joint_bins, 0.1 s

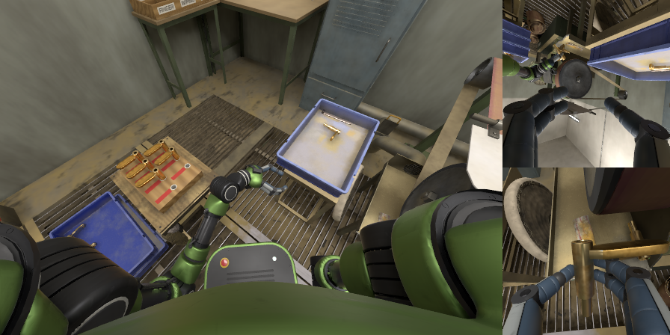R joints 99 -2 96 53 -106 29, 176 -636 470, 46 -45 -77, -68 -73 2, 20, tips 0 -22 144, 12 16 146, -12 14 146. L joints -30 -9 125 28 -47 -128, 397 -145 693, -6 -94 -35, 100 -5 -3, 51, tips 0 35 145, 12 -34 146, -12 -33 147. Torso joints 292. Base. Head -4 58. Camera 100 -7 1284, 53 -4 -85, -7 -100 0

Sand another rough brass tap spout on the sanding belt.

128 128 128 128 128 128 10 128 128 128 128 128 128 128 128 128 128 128 128 128 128 128 104 128 128 128 128 128 128 128 128 128 128 128 128 128 128 128
